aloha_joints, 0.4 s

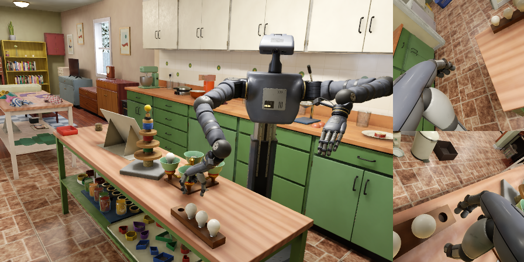R joints 80 28 -107 52 -112 92 -48, 626 -375 118, 0 -1 -100, -23 -97 1, 57, tips 15 11 124, 24 83 126, 6 83 126, -10 40 66, -21 40 59. L joints 107 47 -107 104 83 -49 28, 573 142 317, 0 0 -100, -83 56 0, 96, tips 15 22 117, 21 -116 118, 4 -117 119, -12 -117 116, -28 -112 97. Torso joints 747. Base. Camera 1710 -280 663, -96 -8 -26, -9 100 3
[1.859, 0.818, -1.872, 1.816, 1.449, -0.847, 0.492, 1.00, 0.015, 0.022, 0.117, 0.021, -0.116, 0.118, 0.004, -0.117, 0.119, -0.012, -0.117, 0.116, -0.028, -0.112, 0.097, 1.396, 0.493, -1.869, 0.899, -1.959, 1.602, -0.837, 0.59, 0.015, 0.011, 0.124, 0.024, 0.083, 0.126, 0.006, 0.083, 0.126, -0.010, 0.040, 0.066, -0.021, 0.040, 0.059, 0.747, 0.000, 0.000, 0.000]

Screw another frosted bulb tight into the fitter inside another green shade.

[1.859, 0.818, -1.872, 1.816, 1.448, -0.847, 0.492, 1.00, 0.016, 0.022, 0.117, 0.021, -0.116, 0.118, 0.004, -0.117, 0.119, -0.012, -0.117, 0.116, -0.028, -0.113, 0.095, 1.426, 0.549, -1.909, 1.013, -2.047, 1.462, -1.017, 0.60, 0.015, 0.010, 0.124, 0.024, 0.083, 0.126, 0.006, 0.083, 0.126, -0.010, 0.040, 0.066, -0.021, 0.040, 0.059, 0.747, 0.000, 0.000, 0.000]
